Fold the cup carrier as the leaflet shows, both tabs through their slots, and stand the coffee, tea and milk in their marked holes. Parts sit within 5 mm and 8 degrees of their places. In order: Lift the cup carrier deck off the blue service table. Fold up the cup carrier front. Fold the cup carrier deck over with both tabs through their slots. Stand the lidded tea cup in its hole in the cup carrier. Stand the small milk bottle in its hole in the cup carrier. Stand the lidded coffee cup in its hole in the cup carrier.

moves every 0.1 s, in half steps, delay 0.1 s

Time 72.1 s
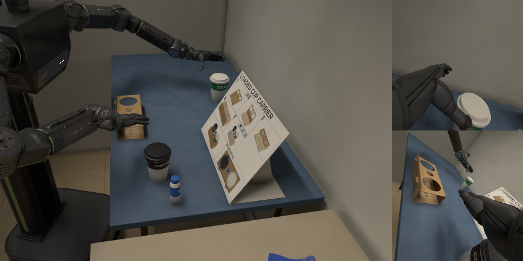C535 R449668483511598517554480582025t547587563i523620581m504629585r485622581l467601574e394616393 L529658614559546433420518442081t513531589i517390590m503389591r490389588l474394569e417610628

hold
hold
hold
hold
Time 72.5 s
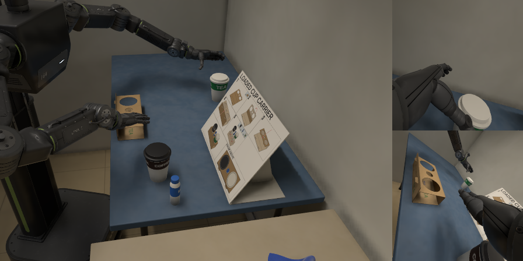C535 R448667483511598517553479582025t547587563i523620581m504629585r485622581l467601574e394616393 L529657614559545433421519442081t513531589i517390590m503389591r490389588l474394569e418610628

hold
hold
hold
L496510501
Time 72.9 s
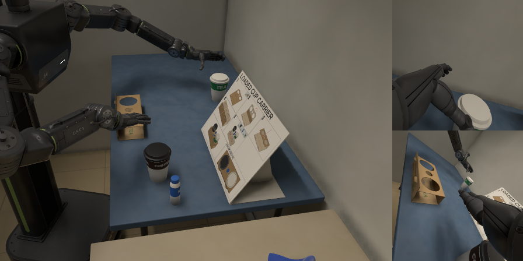C535 R449667483511598517554479582025t547587563i523620581m504629585r485622581l467601574e395616393 L529657614559546433421519442081t513531589i517390590m503389591r490389588l474394569e418610628

L494524502
L492540506500502500500
L490548507
L488548508502502499500
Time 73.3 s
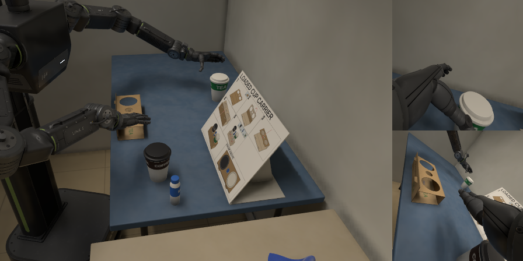C535 R449667483511598517554480582025t547587563i523620581m504629585r485622581l467601574e395616393 L529660614559546433420519442081t513531589i517390590m503389591r490389588l474394569e419612627

L490544507
L492530503
hold
hold
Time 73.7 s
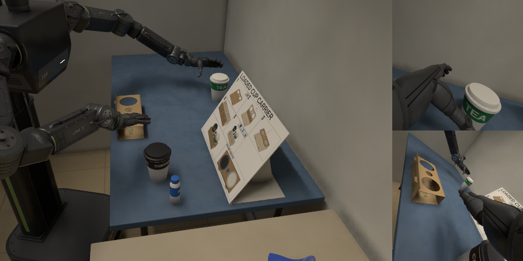C535 R449667483511598517554480582025t547587563i523620581m504629585r485622581l467601574e395616393 L527668616558546433420519443081t513531589i517390590m503389591r490389588l474394569e420615625

hold
hold
L503502491t500497503i500504503m500503503r500503502l501502503
L510506479t500495504i500506504m500505504r500505504l501504505
L519512463i500505504m500506504
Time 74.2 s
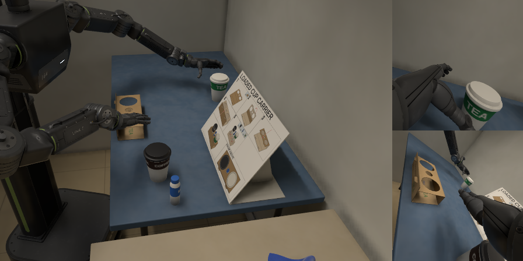C535 R449667483511598517554480582025t547587563i523620581m504629585r485622581l467601574e395616393 L527669616559546433420519443081t513531590i517391590m503390591r490390588l474395570e421616625

L527516451498500501500t500497502i500504503m500506504r500504504l501504505
L532520443i500504503m500505504r500504504l501504504
L532518443t500499501i500504503m500504503r500505504l501504504
L526516452t500498502i500504503m500505503r499506504l501505504
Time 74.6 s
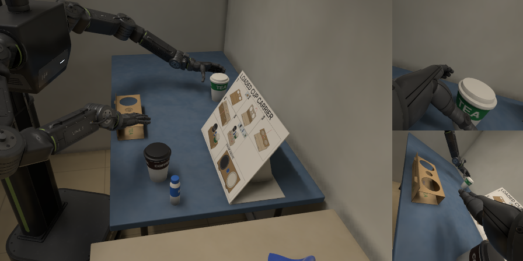C535 R449667483511598517554480582025t547587563i523620581m504629585r485622581l467601574e395616393 L531671609558546433420519443081t513526593i517397595m503397597r490396593l476400576e424619621

L518510462t500497502i500504503m500505503r499506504l500505504
L511506476t500496503i500504503m500505503r500506503l500505504
Lt500496503i500505503m500504503r500506503l500507505
Lt500495503i500505503m500504503r500505503l500506504
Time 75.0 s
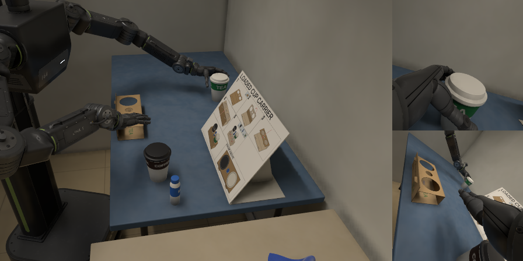C535 R449667483511598517554479582025t547587563i523620581m504629585r485622581l467601574e395616393 L535674603558546433420518443081t513523596i517402599m503403601r489403598l477409584e427622617

Lt500495503i500505503m500505503r500504503
Lt500496502i500505503m500505502r500504502l500504502
Lt500496502i501500500m500505501r500506501l500504502
Lt500496503m500505501r500506500
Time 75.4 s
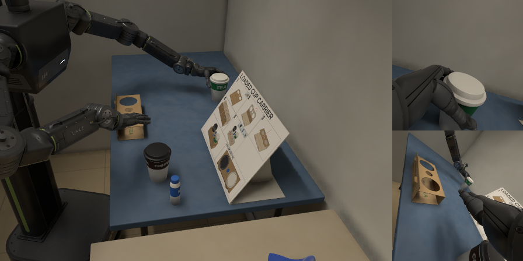C535 R449667483511598517554480582025t547587563i523620581m504629585r485622581l467601574e395616393 L536674602558546433420518443081t513517600i517406602m503409604r489409602l477416588e427622616

Lt500495503r500505500
Lt500494502m500506500r500505500l500502501
Lt500498501m500505500r500505500
Lm500505500r500505500l500502501
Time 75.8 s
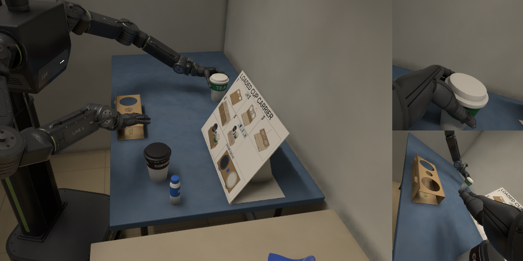C535 R449667483511598517554479582025t547587563i523620581m504629585r485622581l467601574e395616393 L535674602558546433420518443081t512513602i519407603m503416605r490417602l477419589e427622616

Lm500505500r500505500l500503501
Lm500505500r500505500l500504502
Lm500505500r500505500
Lm500505500r500505500l500507501
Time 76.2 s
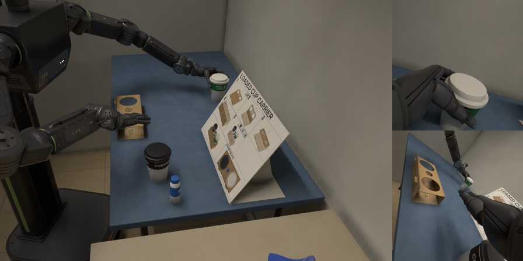C535 R449667483511598517554479582025t547587563i523620581m504629585r485622581l467601574e395616393 L535674602558546433420518443081t512515602i519407603m503421605r490423602l477422591e427622616

L496490498t500491503i499506502m500501500r500497500l500501500
L496480498t500476505i499514504m500505500l500495498
L487460499t501461504i499520505m500509499
L478440503500498500500t503456503i499521505m500511499
